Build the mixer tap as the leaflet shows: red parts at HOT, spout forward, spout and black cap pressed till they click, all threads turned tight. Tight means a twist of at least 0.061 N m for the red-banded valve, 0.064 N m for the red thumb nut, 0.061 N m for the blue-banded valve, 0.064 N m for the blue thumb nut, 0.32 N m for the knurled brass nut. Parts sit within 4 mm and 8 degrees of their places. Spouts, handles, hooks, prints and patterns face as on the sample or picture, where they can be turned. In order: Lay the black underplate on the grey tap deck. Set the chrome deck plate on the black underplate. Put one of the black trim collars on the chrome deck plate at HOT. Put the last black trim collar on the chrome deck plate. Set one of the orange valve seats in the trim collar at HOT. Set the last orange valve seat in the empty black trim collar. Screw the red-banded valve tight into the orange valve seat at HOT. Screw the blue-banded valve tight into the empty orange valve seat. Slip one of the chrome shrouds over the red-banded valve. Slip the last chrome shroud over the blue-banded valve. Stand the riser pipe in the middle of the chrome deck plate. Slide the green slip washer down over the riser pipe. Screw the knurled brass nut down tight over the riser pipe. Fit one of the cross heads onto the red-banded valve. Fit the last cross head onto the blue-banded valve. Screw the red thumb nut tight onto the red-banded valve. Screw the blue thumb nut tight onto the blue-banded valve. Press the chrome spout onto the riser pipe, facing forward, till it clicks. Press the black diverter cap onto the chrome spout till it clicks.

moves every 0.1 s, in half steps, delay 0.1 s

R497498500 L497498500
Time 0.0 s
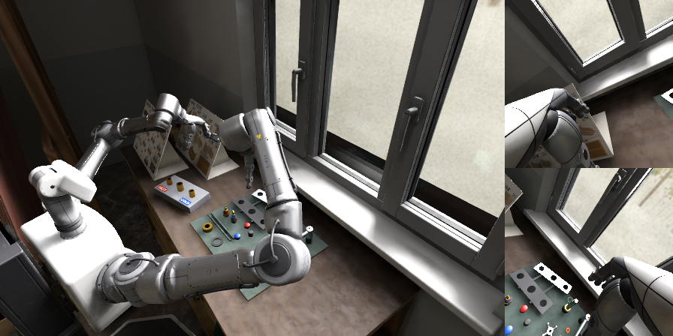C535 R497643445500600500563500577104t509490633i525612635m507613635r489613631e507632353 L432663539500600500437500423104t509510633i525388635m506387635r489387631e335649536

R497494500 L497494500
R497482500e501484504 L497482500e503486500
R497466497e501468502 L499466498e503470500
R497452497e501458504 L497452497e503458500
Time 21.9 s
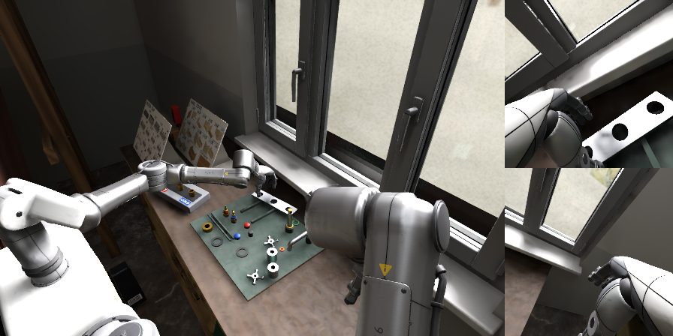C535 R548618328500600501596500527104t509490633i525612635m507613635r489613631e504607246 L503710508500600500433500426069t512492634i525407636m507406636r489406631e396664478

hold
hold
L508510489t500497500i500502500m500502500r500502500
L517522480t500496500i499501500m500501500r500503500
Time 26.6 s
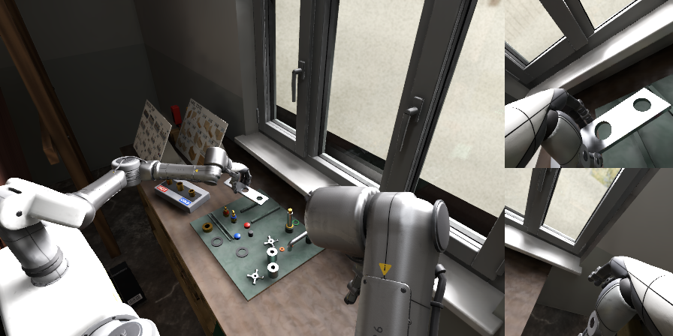C535 R548618328499600501596500527104t509490633i525612635m507613635r489613631e504608246 L468706513501600501435501424047t513482634i525419635m506419636r489419631e361661487

L391482523t501479496e403474502
L392482525498498501500t501479496e404470496
L392482525t501478496e403468490
L391482523500498500500t501478496e405462485
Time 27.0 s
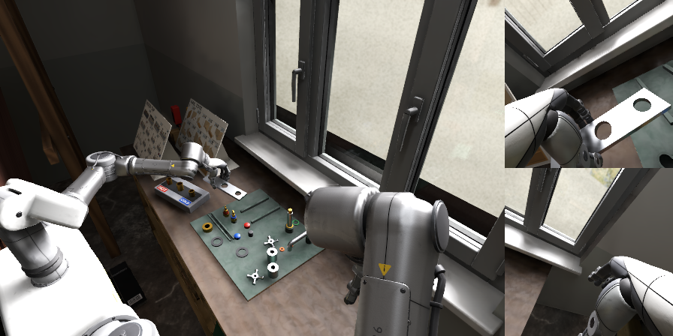C535 R548618328500600501596500527104t509490633i525612635m507613635r489613631e504607246 L444702518500600501436501423047t513482634i525419635m506419636r489419631e338654486

L391484523t501479496e404456478
L392482525498498501500t500479496e411448475
L393482522498496501500t500479496
L393482522t500478496
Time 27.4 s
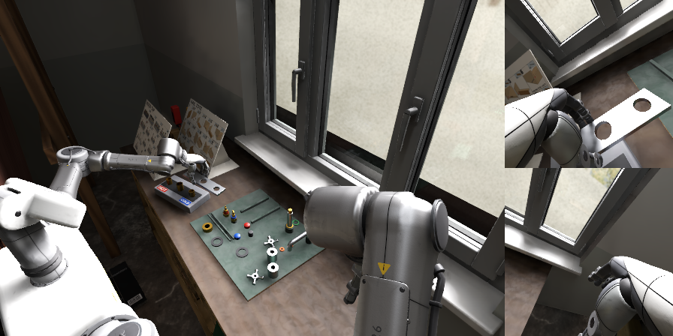C535 R548618328500600501596500527104t509490633i525612635m507613635r489613631e504608247 L421700524500600501438500422047t513482634i525419635m506419636r489419631e318643480

L397486522t500478496
L403498521500498500500t500478496m500507498
L427516514t500479496
L462532505t500479496
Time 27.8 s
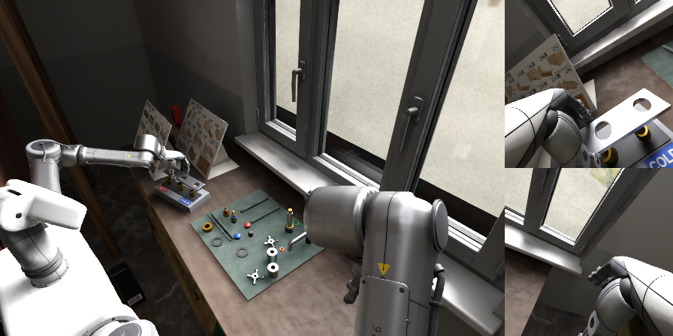C535 R547617328500600501596500527104t509490633i525612635m507613635r489613631e504608247 L402699528500600501438501421047t513482634i525419635m506419636r489419631e304633472

L489532501t500478495
L498516501t500478495
Lt500478496
Lt500479496
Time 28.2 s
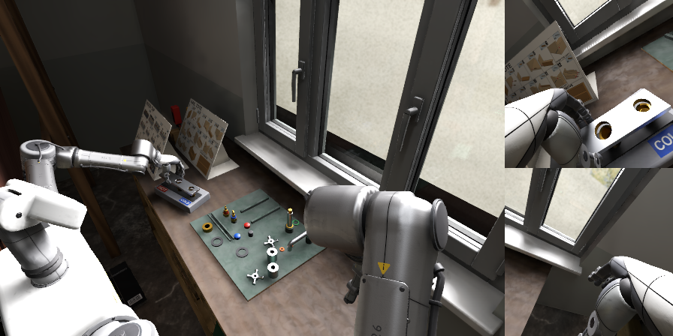C535 R548618329500600500596500527104t509490633i525612635m507613635r489613631e504608247 L400705529500600501438500421047t513482634i525419635m506419635r489419631e304634472

Lt500479496
Lt500479496
Lt500479496
L503498496t500479496
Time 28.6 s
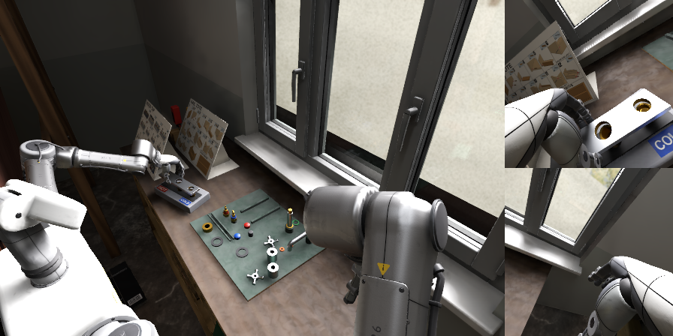C535 R548618328500600501596500527104t509490633i525612635m507613635r489613631e504608247 L400704529500600501438500421047t513482634i525419635m506419635r489419631e304634472

Lt500479496
L501496497499500498500t500479496
Lt499479496
Lt499479496
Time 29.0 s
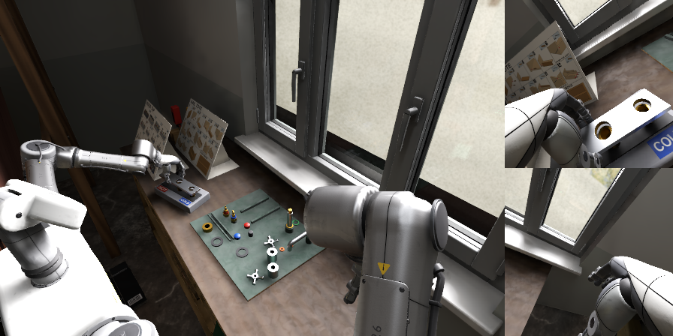C535 R548618328500600501596500527104t509490633i525612635m507613635r489613631e504608247 L400704528500600500438500421047t513482634i525419635m506419635r489419631e304635472

Lt499479496
L496496500496500496500t499479496
L496496502491502491500t499479496
L496496502493504490500t499479496
L495496503494502492500t499479496
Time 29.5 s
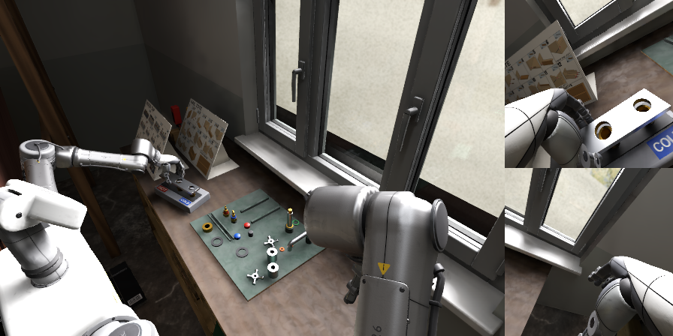C535 R548618328500600501596500527104t509490633i525612635m507613635r489613631e504608247 L400704529504600496438500422047t513482634i525419635m506419635r489419631e303634472

L496496500496500496500t499479496
Lt499479496
Lt499479496
Lt499479496
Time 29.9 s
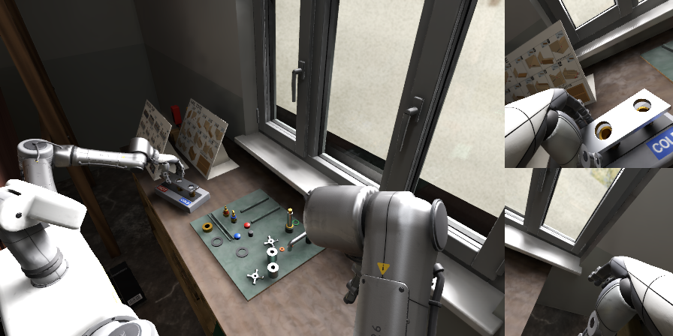C535 R548618328500600501596500527104t509490633i525612635m507613635r489613631e504608247 L400704529507600494437500422047t513482634i525419635m506419635r489419631e303633471

L499498498t499479496
L499504498499500498500t499479496
L497510499t499479496
L497510499501502497500t499479496
L499506498t499479496
